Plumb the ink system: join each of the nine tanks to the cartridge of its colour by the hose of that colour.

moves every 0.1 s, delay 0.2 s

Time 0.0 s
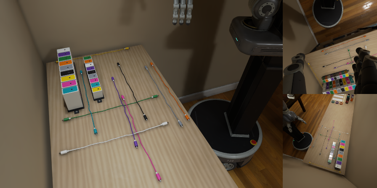C545 R546609504500600500495500400152t500408676i530590678m500590678r470590678e638507514

hold
B500500502
B500500509
B500500518
B500500527
R500500499 B500500535
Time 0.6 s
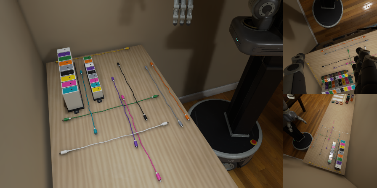C545 R546609502500600500496500400152t500408676i530590678m500590678r470590678e638507514

B500500543
B500500550
B500500557
R501500499 B500500562
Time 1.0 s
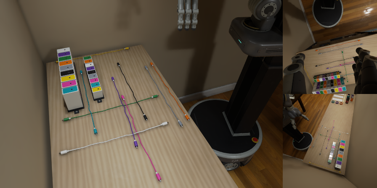C545 R548609488500600500508500400152t500408676i530590678m500590678r470590678e639507511

B500500568
B500500572
B500500575
B500500578
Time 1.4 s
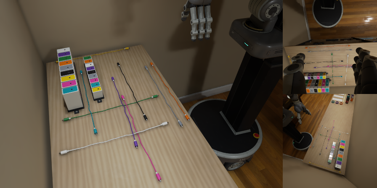C545 R556609466500600500528500404152t500408676i530590678m500590678r470590678e640507506

B500500580
B500500580
B500500580
B500500580
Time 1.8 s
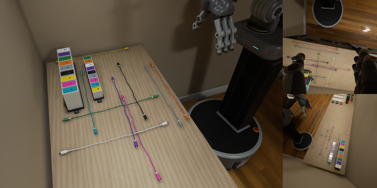C545 R571609441500600500550500413152t500408676i530590678m500590678r470590678e642507501

B500500577
B500500574
B500500570
B500500564
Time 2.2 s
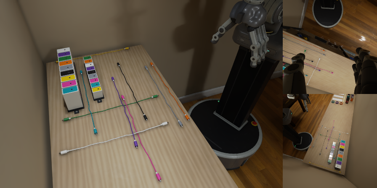C545 R588609423500600500567500426152t500408676i530590678m500590678r470590678e646507496

B500500559
B500500553
B500500546
B500500538
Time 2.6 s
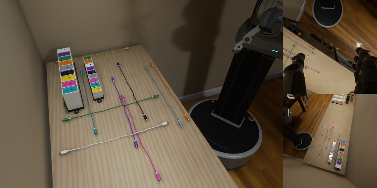C545 R610609409500600500582500443152t500408676i530590678m500590678r470590678e650507493

R499500500 B500500530
B500500521
B500500513
R499499501 B501500504
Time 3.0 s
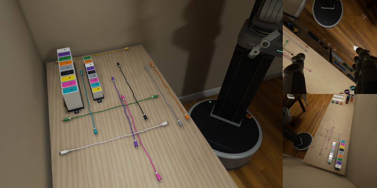C545 R622609403500600500588500452152t500408676i530590678m500590678r470590678e653507491

B505500492
R499500500 B511500478
R498501499 B519499463
B526499451
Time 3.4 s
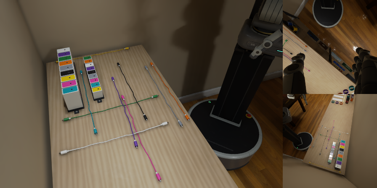C545 R621608403500600500588500452152t500408676i530590678m500590678r470590678e653507491

B532498442
R498500500 B536498435
B539498430
B539497429
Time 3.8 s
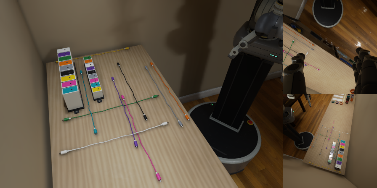C545 R597609400500600500579500438152t500408676i530590678m500590678r470590678e644507483

B539497428
B537498433
B533498441
R501500500 B528498449
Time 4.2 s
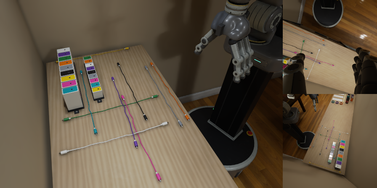C545 R564609403500600500563500423152t500408676i530590678m500590678r470590678e628507474

B522499460
B515499474
R502499500 B507499487
R503499499
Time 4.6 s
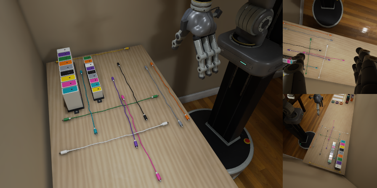C545 R544609409500600500552500415152t500408676i530590678m500590678r470590678e615507469

hold
hold
hold
R494506513501506501500 B500500500
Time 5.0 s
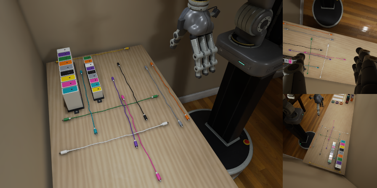C545 R542609410500600500551500414152t500408676i530590678m500590678r470590678e613507469

R489512526501513502500
R484516536502519503500
R481518540502524504500
R480519541502528505500
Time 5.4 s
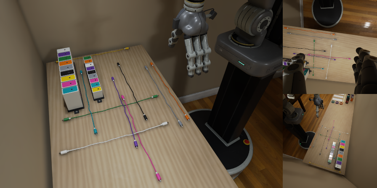C545 R538612417498600501539502408152t500408676i530590678m500590678r470590678e614507470

R481519542503530506500
R481519542503531506500
R482518540502532506500
R482518539502532506500
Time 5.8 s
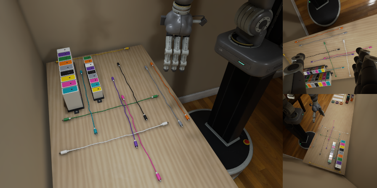C545 R529621435493599507495507400152t500408676i530590678m500590678r470590678e613507471

R482518538502532506500
R481518539502532505500
R481518540501532504500
R480519542501532503500
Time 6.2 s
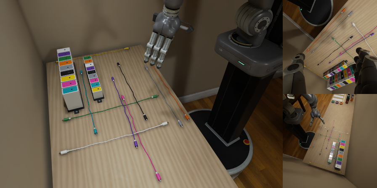C545 R521629453490598514447507415152t500408676i530590678m500590678r470590678e607508471

R479520543502531503500
R479520543503531502500
R479520542502530501500
R479520543501529501500
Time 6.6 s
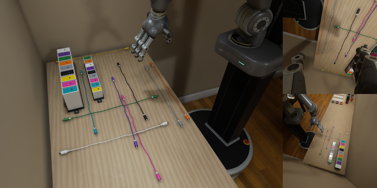C545 R512638472494598520413505450152t500408676i530590678m500590678r470590678e595510470

R479520544501529501500
R479519544500529502500
R479519543499529503500
R479519544498530503500
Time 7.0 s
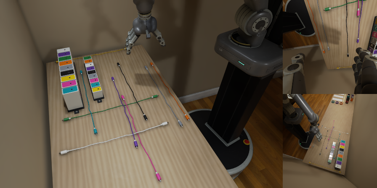C545 R502647491504597522400505495152t500408676i530590678m500590678r470590678e579516471

R479520544497531504500
R479520544496531504500
R481519544495531504500
R480519544493531505500
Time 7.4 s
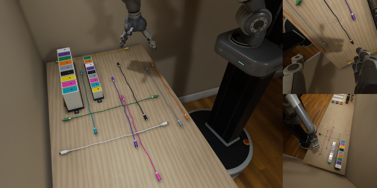C545 R493656510509598515409502541152t500408676i530590678m500590678r470590678e563526476

R480519544493531505500
R481521544493529504500e480529537
R482524543493527503500
R484529541493525503500
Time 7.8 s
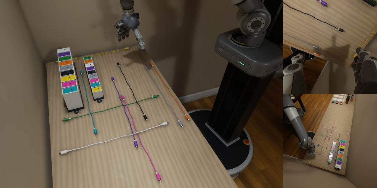C545 R484664529508600501438504579152t500408676i530590678m500590678r470590678e551537488

R486532537494521502500
R489533531496514502500
R492531525499507502500
R495524517500502501500
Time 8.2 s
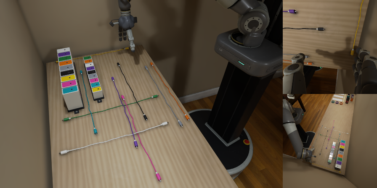C545 R477677546505599489469512594152t500408676i530590678m500590678r470590678e542554504

R497516510
R498508505
hold
hold
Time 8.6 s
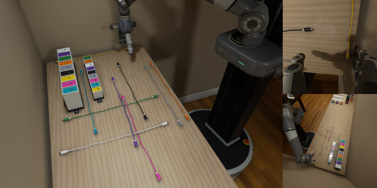C545 R475687553504599488473513595152t500408676i530590678m500590678r470590678e539566511

hold
hold
hold
R497506500
R495513500
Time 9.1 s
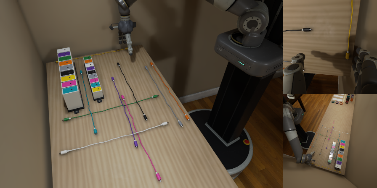C545 R474687553503599488473512595152t500408676i530590678m500590678r470590678e539566511

R496518500
R499517500
R500512500
R500507500
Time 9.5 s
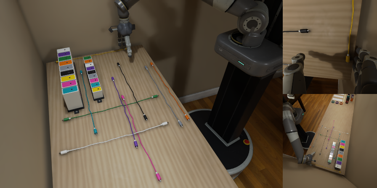C545 R473692553504599488473512595152t500408676i530590678m500590678r470590678e537570512

R502503495
R504501489
R505500481
R506500476
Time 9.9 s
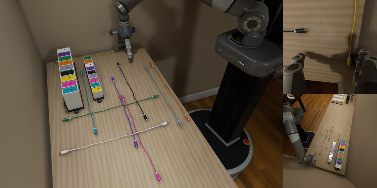C545 R473696553503599488473512595152t500408676i530590678m500590678r470590678e537572512

R507500473
R508500472
R508500473
R507500473
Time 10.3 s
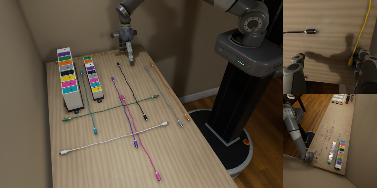C545 R476696543503599489473512595152t500408676i530590678m500591678r470591678e537566506

R507500473
R508500473
R506499480
R504498487
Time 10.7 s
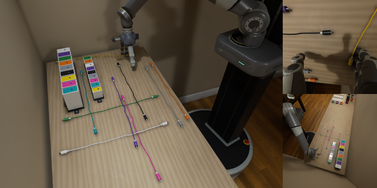C545 R479696531503599489473512595152t500408676i530591678m500591678r470591678e538560500

R501490497
R499480503
R499468504
R499462502
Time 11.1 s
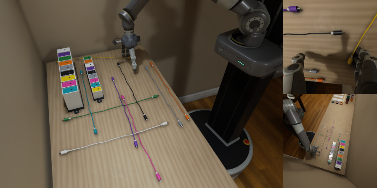C545 R481695525503599488473512595152t500408676i530591678m500591678r470591678e539556496

R500474500
hold
hold
hold
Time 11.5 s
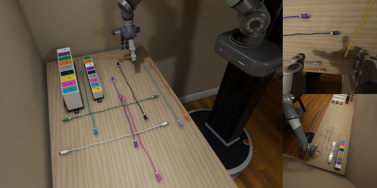C545 R481681526503599488472512595152t500408676i530591678m500591678r470591678e543548495

hold
R500499500
hold
Ri500501500r500501500
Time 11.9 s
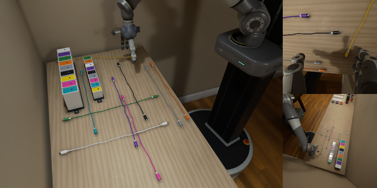C545 R481681526503599488473512595152t500408676i530591678m500591678r470591678e543549495

Ri500509496r500509496
Ri500519490r500519490
Ri500523487r500523487
hold
Ri500515488r500515488
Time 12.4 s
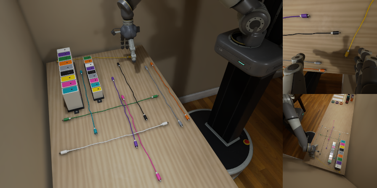C545 R481681526503599488473512595152t500408676i530596676m500591678r470596676e543549495

Ri500511491r500511491
hold
hold
R501494498t500507500m500493500
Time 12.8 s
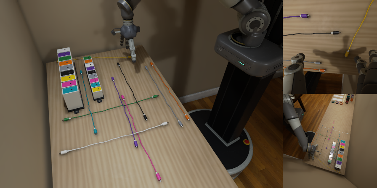C545 R481681526503599488473512595152t500407676i530621660m500591678r470621660e543549495

R502488496t500512500m500488500
R503485494500498500500t500511500m500489500
R505485491500495500500t500509499m500489499
R507484486500489501500t500507499m500489499
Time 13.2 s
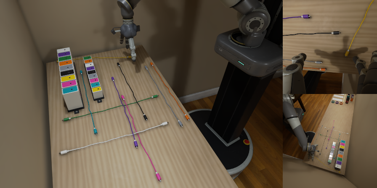C545 R481679525503599488472512595151t500412677i530625657m500586679r470625657e544547494

R508484482500483501500t500507500m500489500
R510489479501480501500t500507500m500488500
R510496478501479501500t500507500m500487500
R510500480500478501500t500508499m500488500
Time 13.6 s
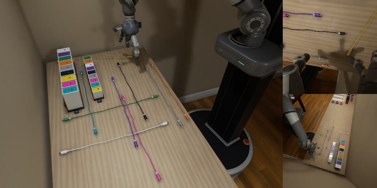C545 R484672521503599489461511591123t500423676i530625657m500570678r470625657e549540491

R509503481500478501500t500508499m500488500
R509504482500479501500t500508499m500488497
R508504482500479501500t500509500m500488493
R508503483500479501500t500510500m500487486
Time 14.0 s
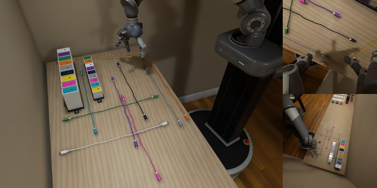C545 R489671511504600492430509571097t500433676i530625657m500554678r470625657e553536489

R509504484500478501500t500510500m500487485
R508503484501478501500t500510500m500489490
R507503485501479501500t500511496m500497496
R507503485500479501500t500512490m500496499
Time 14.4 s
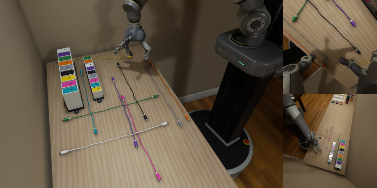C545 R492672504505600493412508547072t500442676i530625657m500538667r470625657e555533488

R508503486500479501500t500512486
R508503485500479501500t500513486
R507503485500479502500t500510491m500499500
R507503486500479502500t500503501i500499501m500495499r500499501
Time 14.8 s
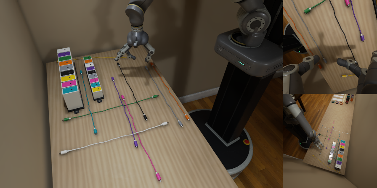C545 R496674497505600496401505512047t500459667i530625657m500529660r470625657e557531486

R507503486501479501500t500504503i500496503m500484493r500497503e504497502
R507503486501479501500t500497500i500500499m500501500r500499500e503498501
R507503486500479501500t500500497i500501499r500501499
R507503485500479502500t500502497
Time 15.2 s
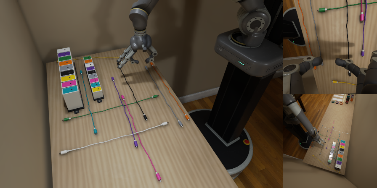C545 R499675490503600498402503478032t500467661i530623658m500523658r470624658e559530486

R507503486500479502500
R507503486501478501500
R508504485501478501500t500501500
R507503485500479501500
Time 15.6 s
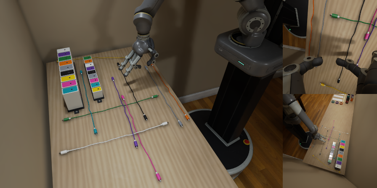C545 R502677484501600499415500448036t500468658i530625657m500528660r470625657e560529486

R508503485500479501500
R508503486500479502500
R508504484500479502500
R508503484501479501500
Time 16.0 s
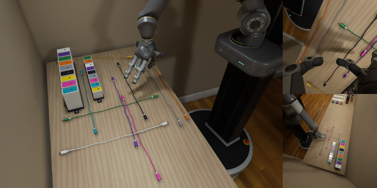C545 R505678478500600500434500425036t500469658i530624657m500528660r470625657e561528485

R508504483501479501500
R508505483500479501500
R509506483500478501500
R509508482500479502500
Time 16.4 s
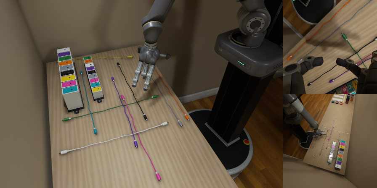C545 R508680471497600501462499408036t500469658i530624657m500528660r470625657e562527484

R510511480500479502500
R510514479500479501500
R511517480500480501500
R510519482500485501500
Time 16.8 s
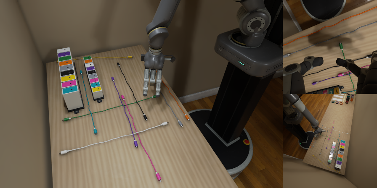C545 R513684462495600499499499400036t500469658i530624657m500528660r470625657e560528481

R508518485500492501500
R505514490500497501500
R503510493
R503508495500500500500
